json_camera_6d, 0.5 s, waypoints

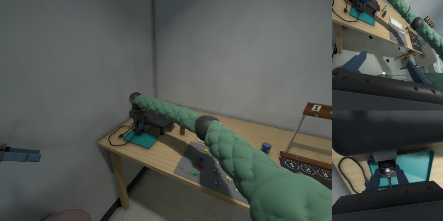R -190 111 1039, 0 89 46, 92 18 -34, 39. L -406 139 458, 74 27 62, 66 -11 -74, 110. Camera 1447, 1 -89 -46
{"right": {"position": [-0.190, 0.111, 1.039], "rotation": [0.382, -0.429, 0.819, 0.924, 0.177, -0.338], "gripper": 0.039}, "left": {"position": [-0.406, 0.139, 0.458], "rotation": [0.133, -0.958, 0.255, 0.663, -0.105, -0.741], "gripper": 0.110}}

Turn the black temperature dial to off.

{"right": {"position": [-0.190, 0.111, 1.039], "rotation": [0.381, -0.430, 0.818, 0.924, 0.176, -0.339], "gripper": 0.072}, "left": {"position": [-0.406, 0.139, 0.458], "rotation": [0.134, -0.958, 0.255, 0.664, -0.104, -0.741], "gripper": 0.110}}
